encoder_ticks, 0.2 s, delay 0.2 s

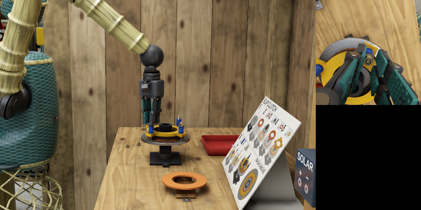R joints 160 11 7 112 -17 -50 130, 661 -236 176, 0 0 -100, -89 45 0, 19. Torso joints 499. Base. Camera 881 -1688 512, -13 97 -19, 99 14 1
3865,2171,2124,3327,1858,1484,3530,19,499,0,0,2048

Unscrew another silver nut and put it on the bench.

3863,2178,2129,3327,1847,1482,3506,0,499,0,0,2048
